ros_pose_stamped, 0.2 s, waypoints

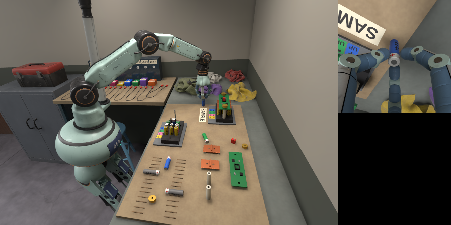R 514 377 927, 0 0 -100, 0 100 0, 21, tips 0 -17 147, 16 9 146, -17 10 147. Base. Camera 570 -714 1455, -22 84 -50, 97 20 -9
pose: {position: {x: 0.5141, y: 0.3766, z: 0.9267}, orientation: {x: 0.002, y: 1.000, z: 0.002, w: 0.001}}
gripper: {position: 0.0207}
thumb: {thumb_x: 0.0000, thumb_y: -0.0173, thumb_z: 0.1466}
index: {index_x: 0.0161, index_y: 0.0095, index_z: 0.1463}
middle: {middle_x: -0.0167, middle_y: 0.0096, middle_z: 0.1465}
base: {forward: 0.0000, left: 0.0000, turn_left: 0.000}

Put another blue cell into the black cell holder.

pose: {position: {x: 0.5147, y: 0.3767, z: 0.9270}, orientation: {x: 0.002, y: 1.000, z: 0.003, w: 0.001}}
gripper: {position: 0.0134}
thumb: {thumb_x: 0.0000, thumb_y: -0.0136, thumb_z: 0.1464}
index: {index_x: 0.0121, index_y: 0.0075, index_z: 0.1463}
middle: {middle_x: -0.0127, middle_y: 0.0076, middle_z: 0.1465}
base: {forward: 0.0000, left: 0.0001, turn_left: 0.000}
